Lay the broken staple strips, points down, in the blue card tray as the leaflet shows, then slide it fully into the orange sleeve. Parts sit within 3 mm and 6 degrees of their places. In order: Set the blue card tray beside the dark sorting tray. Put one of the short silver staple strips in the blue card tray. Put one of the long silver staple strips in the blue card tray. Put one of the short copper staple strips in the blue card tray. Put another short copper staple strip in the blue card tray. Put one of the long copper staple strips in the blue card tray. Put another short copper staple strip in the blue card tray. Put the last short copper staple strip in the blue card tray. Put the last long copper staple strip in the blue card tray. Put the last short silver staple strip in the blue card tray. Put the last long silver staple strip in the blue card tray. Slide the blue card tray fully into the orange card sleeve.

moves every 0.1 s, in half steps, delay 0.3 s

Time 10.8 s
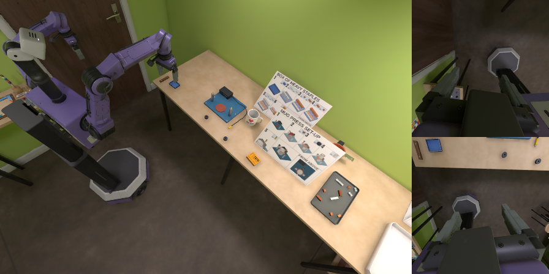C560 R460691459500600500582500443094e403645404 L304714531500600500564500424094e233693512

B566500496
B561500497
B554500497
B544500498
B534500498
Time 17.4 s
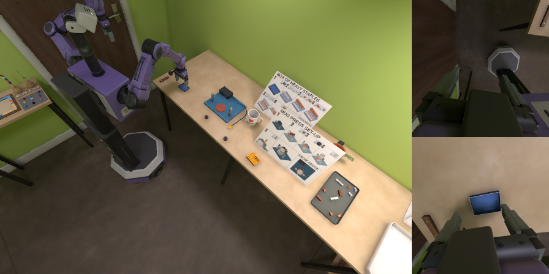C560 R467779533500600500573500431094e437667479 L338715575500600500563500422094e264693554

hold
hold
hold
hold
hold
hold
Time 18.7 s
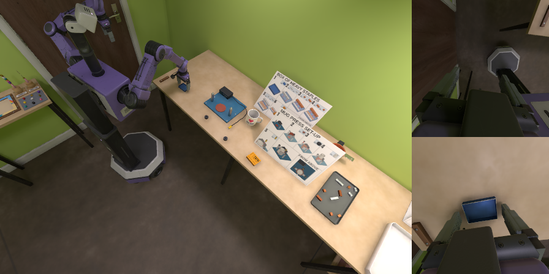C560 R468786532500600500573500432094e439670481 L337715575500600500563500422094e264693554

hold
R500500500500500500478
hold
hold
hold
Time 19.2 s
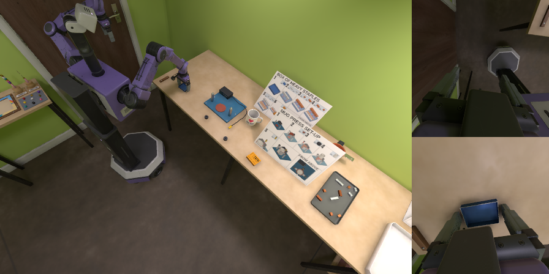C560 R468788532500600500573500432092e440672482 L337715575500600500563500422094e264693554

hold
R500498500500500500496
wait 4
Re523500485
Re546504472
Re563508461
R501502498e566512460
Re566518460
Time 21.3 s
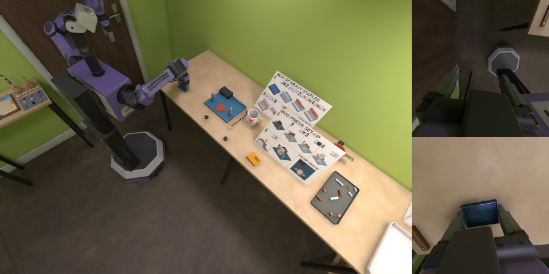C560 R468788532500600500573500432075e469686463 L338715575500600500563500422094e263693554

Re528576467
R500490500e519560476
R500470500500502500500e511526479
R500440500500504500500e504488484
R499412497500506500500e500464482
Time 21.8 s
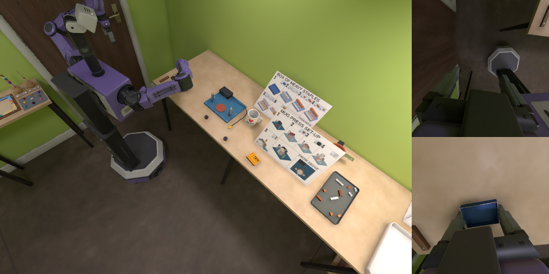C560 R468788532500600500573500432075e478702455 L338715575500600500563500422094e264693554

R499394484500506500500e500450470
R498388465500506500500e503450452
R499398436500508500500e506456429
R501416412499508502500e508470407
R501438390497508501500e507484391
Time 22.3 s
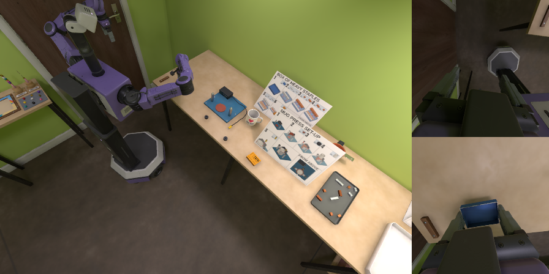C560 R468774531500600500571500430075e479701450 L338715575500600500563500422094e264693554

R500454378497508501500e504502380
R499462371497508501500
R500466369496508503500
R499468371496508503500
R498468373496508503500
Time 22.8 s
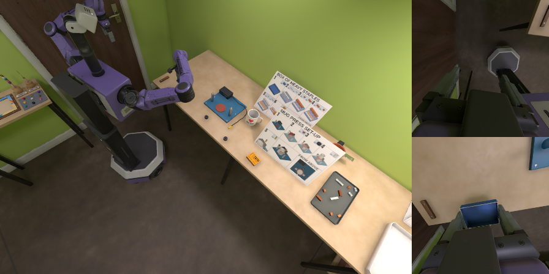C560 R468756512501600501567501425075e480695428 L338715575500600500563500422094e264693554

R499472385497506501500
R499476402497506501500
R498484434
R498492465
hold
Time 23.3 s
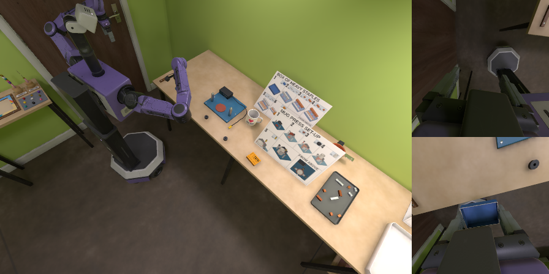C560 R469749484500600502562501421075e476705400 L338715575500600500563500422094e264693554

hold
hold
hold
B500500498
B500500494
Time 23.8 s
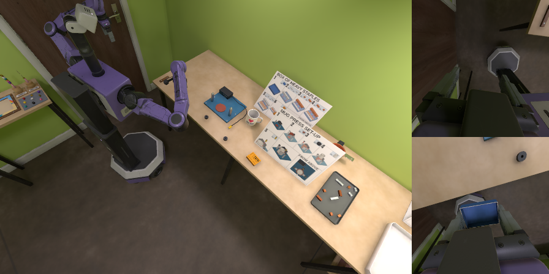C560 R468746475500600500561500420075e473711393 L338715575500600500563500422094e264693554

B501500487
B501500480
B501500473
L503500499 B501500466
R501500498 B501500460
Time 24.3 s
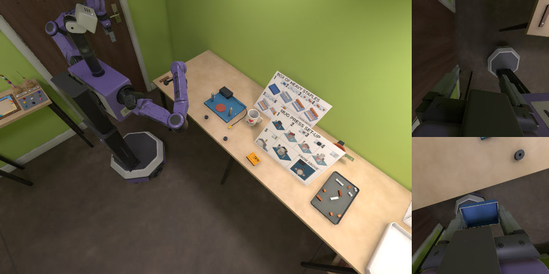C560 R469746473500600500559500419075e472711392 L340715576500600500561500421094e265693555

B502500453
B502500448
R501500498 B502500442
L502500501 B502500437
R499500498 B503500431
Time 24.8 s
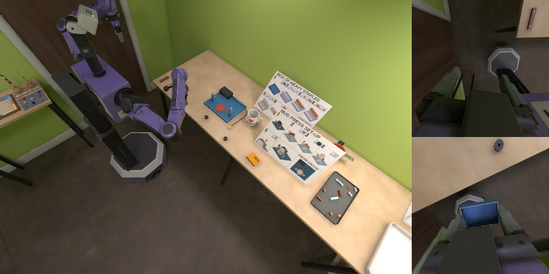C560 R471747455500600500546500411075e462711373 L360715576500600500548500412094e284693568

B503500427
B503500423
B503500419
L500498498 B503500416
B503500414
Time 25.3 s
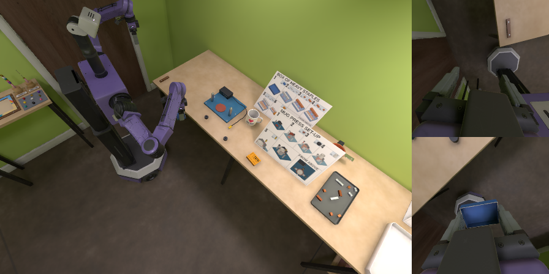C560 R469747426500600501523501403075e440712350 L391715571500600500526500403094e315693582

R500500498 B503500412
L500500500 B503500409
B503500408
B503500408
B504500408
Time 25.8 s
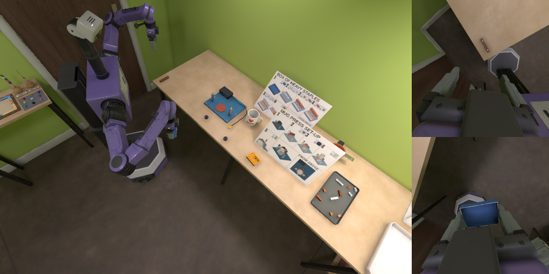C560 R457747392500600501493501400075e406712328 L426715554500600500496500400094e356693587

B504500408
B504500410
B503500412
B503500414
B503500416
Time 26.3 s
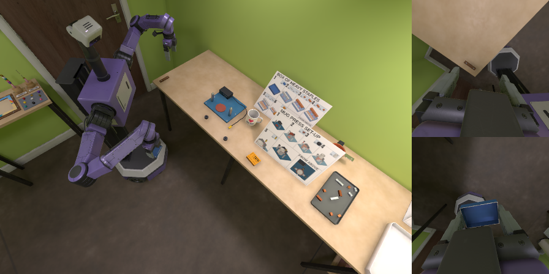C560 R437747365500600501464501407075e374712319 L453715529500600500467500406094e392693582

B503500419
B503500423
B503500428
B503500433
L499500502 B502500438
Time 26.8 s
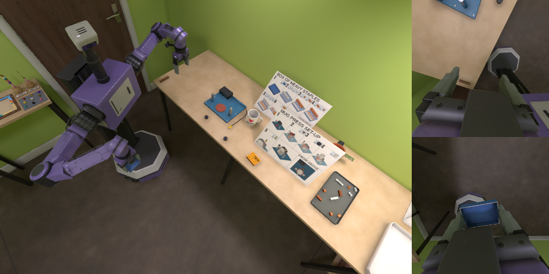C560 R406747344500600500437501423075e328712321 L473715494500600500439500421094e436693561

R502500501 B502500443
B502500449
B502500455
B502500461
L501500503 B501500468
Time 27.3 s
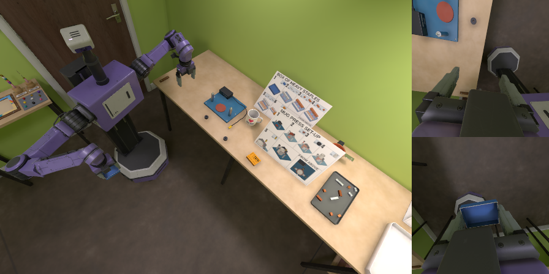C560 R383747335500600500422501438075e301712329 L480715468500600500424500435094e458693541

B501500475
R501498503 B501500482
R504498502 L498500504 B501500489
hold
hold
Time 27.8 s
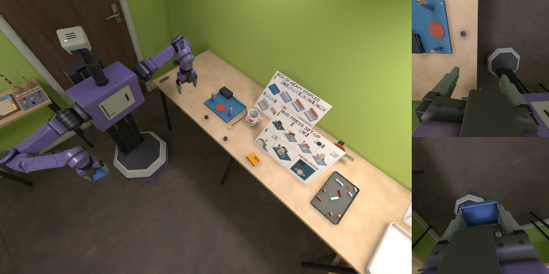C560 R370747333501600500415501447075e289712335 L481714454500600500417500444094e467693530

hold
hold
hold
hold
B501500500
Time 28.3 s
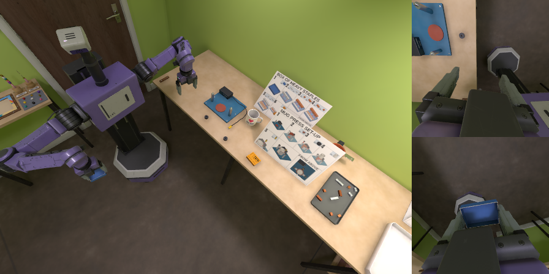C560 R370747333500600500415500447075e288711336 L482715453500600500417500445094e468694529

B505500500
B509500499
B515500499
B520500499
B525500499
B529500498
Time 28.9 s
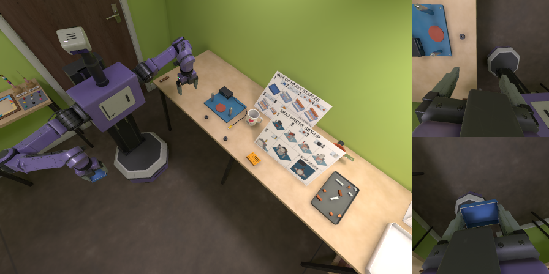C560 R371746331501600500415501447075e289711334 L483714452500600500417500445094e469694528

B534500498
B538500498
B543500498
B547500498
B552500498
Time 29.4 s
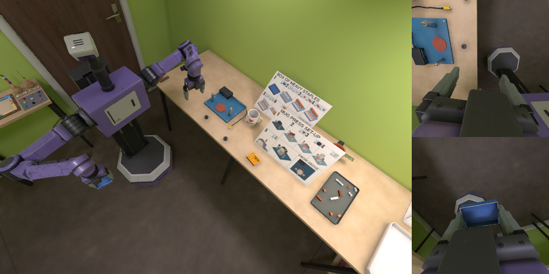C560 R382746322501600500415501447075e299711326 L494714443500600500417500445094e479694519

B555500498
B559500498
B562500499
B565500499
B568500498
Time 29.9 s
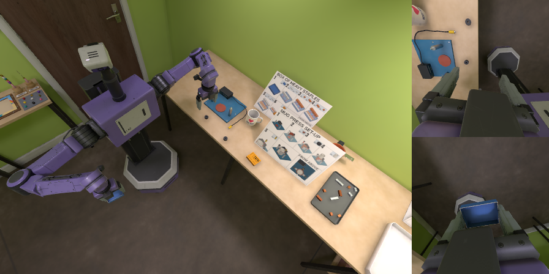C560 R402747303500600500415501448075e321711306 L515715423500600500416500445094e502694498

B571500498
B573500498
B575500498
B577500498
B579500498
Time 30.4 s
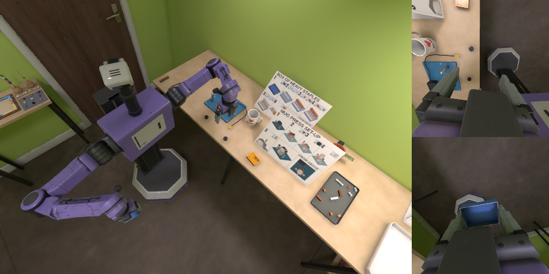C560 R428747279500600500414501448075e346711283 L541715399500600500416500446094e528694475

B580500498
B580499498
B581499498
B581500499
B581500500
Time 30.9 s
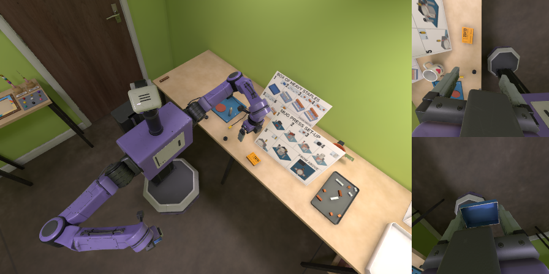C560 R454747255500600500414500449075e369711263 L567715374500600500416500446094e552693453

B580500499
B580500497
B579500498
B578500498
B576500498
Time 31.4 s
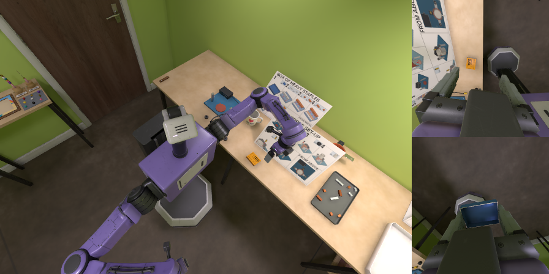C560 R483747228500600500414500449075e398711235 L597715346500600500415500447094e582693424

B574500498
B572500498
B569500498
B566500498
B563500498
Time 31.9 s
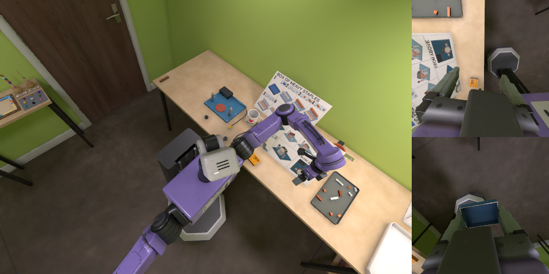C560 R510747201500600500413500450075e426711209 L626715319500600500415500447094e611693397

B560500499
B557500499
B553500499
B549500499
B544500499
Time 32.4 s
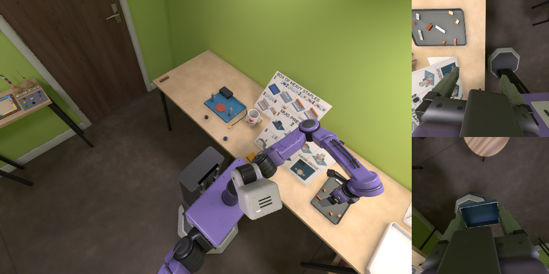C560 R535747177500600500413500450075e453711183 L651715294500600500415500448094e640693370

B540500499
B536499499
B531499499
B526500500
B522500502
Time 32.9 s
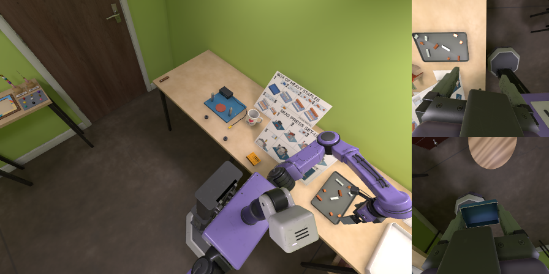C560 R549747163500600500413500451075e466711171 L666715279500600500415500448094e653693357

B517500501
B512500500
B506500500
B502500501
B501500505
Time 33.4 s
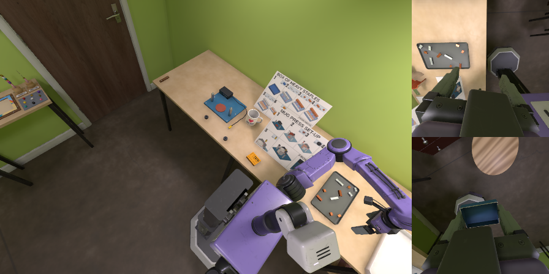C560 R558747155500600500413500451075e475711162 L674715271500600500414500448094e663693348

B501500512
B502500520
B503500528
R502500501 L501500503 B504500535
B504500541
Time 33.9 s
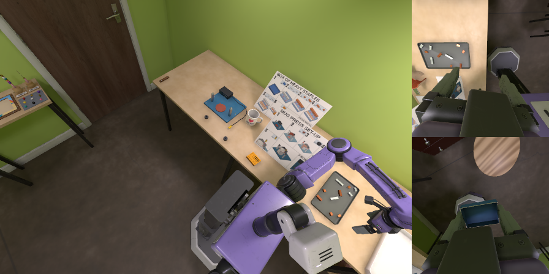C560 R562747154501600500414501448075e480711158 L675715273500600500416500446094e662693349

R502500501 B505500547
L499500502 B506500553
B507500559
B507500565
B508500570
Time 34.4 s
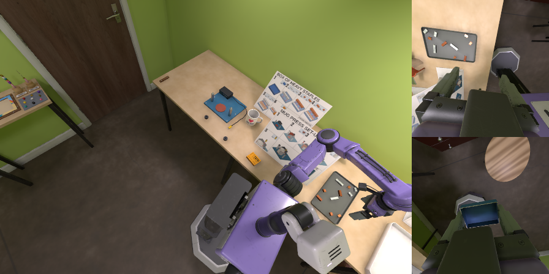C560 R579747155500600500422501438075e495711150 L676715288500600500424500436094e655694360

R502498501 B508500575
L499500502 B509500578
B509500582
B510500585
B510500588
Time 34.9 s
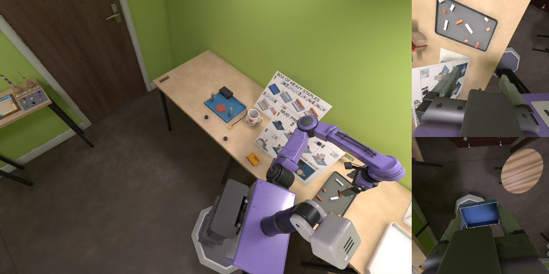C560 R613747164500600500441501419075e536711137 L671715318500600500443500418094e630694383

B510500590
B510501592
B511501593
B511501593
B511501592
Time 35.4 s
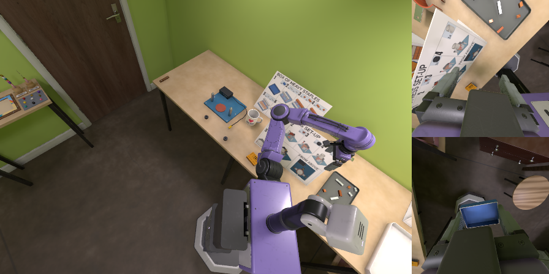C560 R648747185500600501468501405075e583711136 L657715350500600500471500404094e598694399

B510501592
R498500501 B510501590
B510501588
B510501584
B509500581
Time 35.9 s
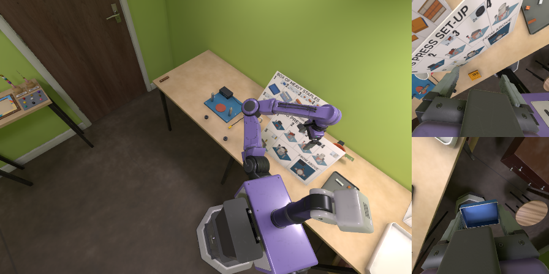C560 R673747214500600500496500400075e621711146 L635715374500600500499500400094e568694404

B509500577
B508500573
B508500568
B507500563
B507500557
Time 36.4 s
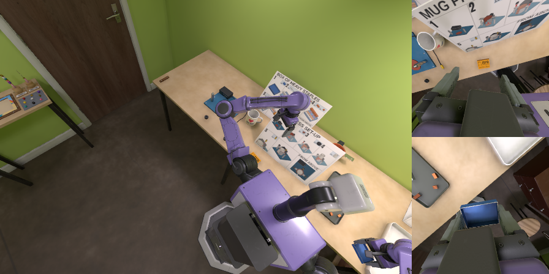C560 R689747248500600500525500403075e658711169 L607715391500600500527500404094e534694401

R500500498 B506500551
B505500545
B504500538
B504500531
L502500501 B503500523
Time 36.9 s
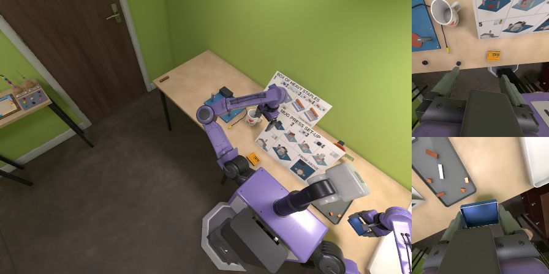C560 R694747277500600500545500411075e684711195 L583715398500600500548500412094e507694391

R501500498 B502500517
L504500500 B501500509
L501498498
hold
R501500498
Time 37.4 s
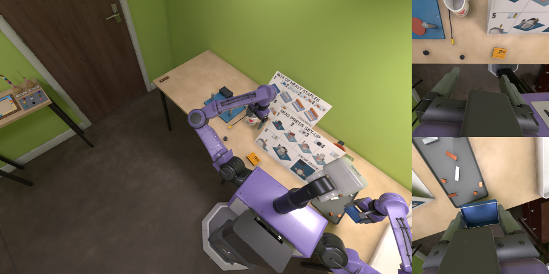C560 R695747287500600500552500415075e691711205 L575715400500600500555500416094e499694386

hold
hold
hold
R520502499500510500500
R541506499500520500500
R566510500500532500500
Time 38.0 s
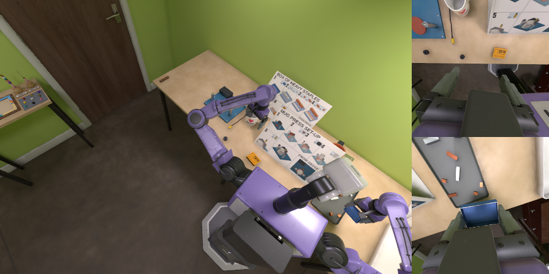C560 R695747287500600500552501415075e691711205 L575715399500600500555500416094e499693386

R579512501500540500500
R586514500500544500500
R588516500501544498500
R586522500499544497500
R584532499499544497500
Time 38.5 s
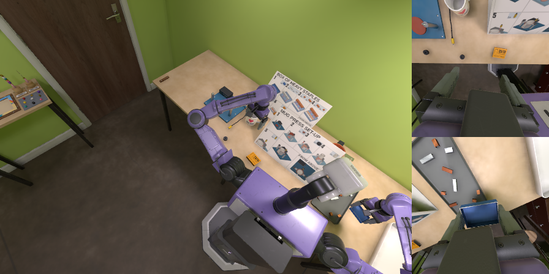C560 R704748287499600500537501407075e691711206 L575715399500600500555500416094e499694386

R582548500499544497500
R577566500501542498500
R566590500501540498500
R556608499501536498500
R541616499501530498500
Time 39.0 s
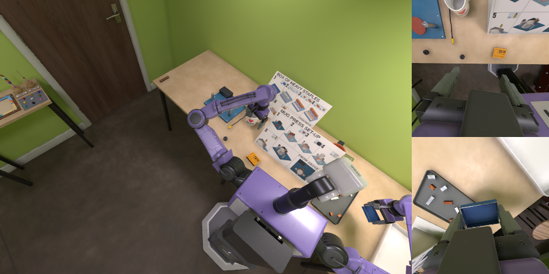C560 R724754287499600500503500400075e693708209 L575715399500600500555500416094e499694386

R530614499501524498500
R519596501501516498500
R513572501501512498500
R506544502
R500526500
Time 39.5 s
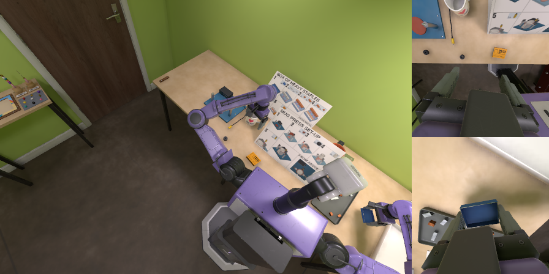C560 R736777287499600499477499403075e696708214 L575715399500600500555500416094e499694386

R498514499
R498508499
hold
hold
hold
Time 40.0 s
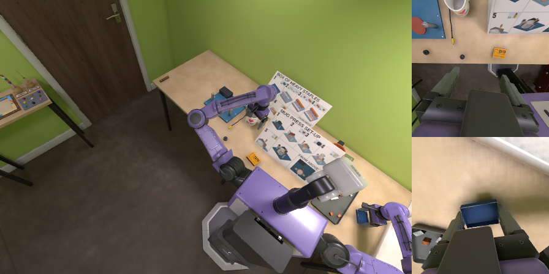C560 R737788287500600499472499404075e698708217 L575715399500600500555500416094e499694386

R500500500500500500510
hold
hold
hold
R500490500
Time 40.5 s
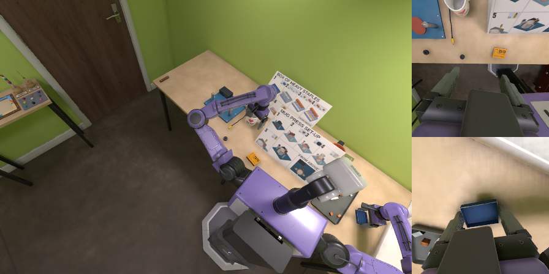C560 R737788287500600500472500404085e698708217 L575715399500600500555500416094e499693386

R500472500
R500454504502494501500
R499448508500482500500
R499456514500468500460
R497470518500460500460e503496508
R496482520500456500460e506496513
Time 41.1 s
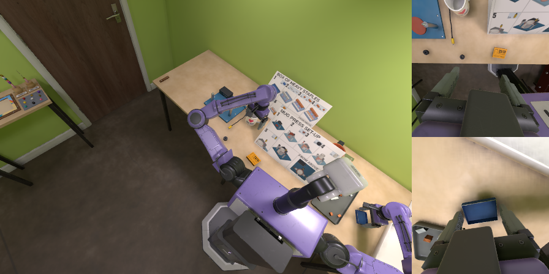C560 R737784287500600500473500404085e697708216 L575715399500600500555500416094e499693386

R496490520500456500466e507496516
R498494521500456500500e508496518
R498498521500456500500
R498498521500456500500
R496500520500456500500
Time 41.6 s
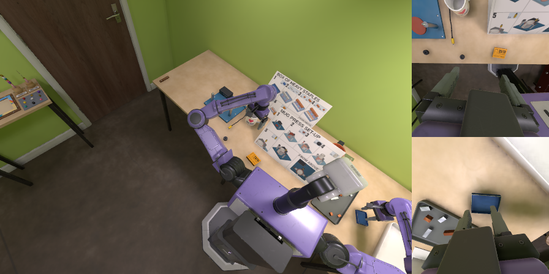C560 R737777291500600500505500400045e698706219 L575715399500600500555500416094e499693386

R496500520500456500500
R496500520500456500500
R498500521500456500500
R498500521500456500500
R498500521500456500500
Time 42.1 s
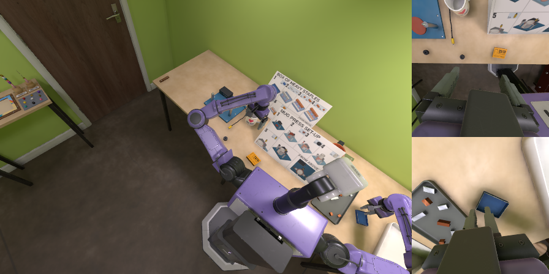C560 R736777296500600500539500408021e700705222 L575715399500600500555500416094e499693386

R496498520502456501500
R496498520502456501500
R496500520500456500500
R498500521500456500500e506506517
R498500521500456500500
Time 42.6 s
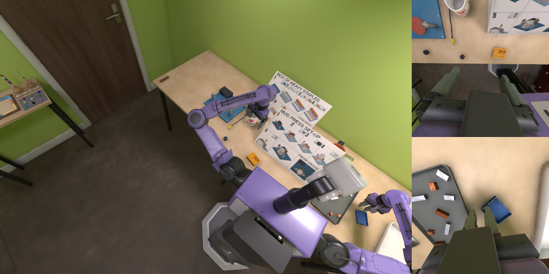C560 R736777300500600500565500424021e701704226 L575715399500600500555500416094e499693386

R498500521500456500500
R496500520500456500500
R496500520500456500500
R498498521500456500500
R498500521500456500500
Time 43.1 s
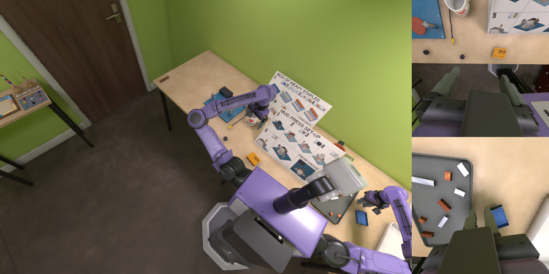C560 R735777305500600500589500454021e702705230 L575715399500600500555500416094e499693386

R498500521500456500500
R496502522500456500500
R498502523500456500500
R497502525500456500500
R497502525500456500500
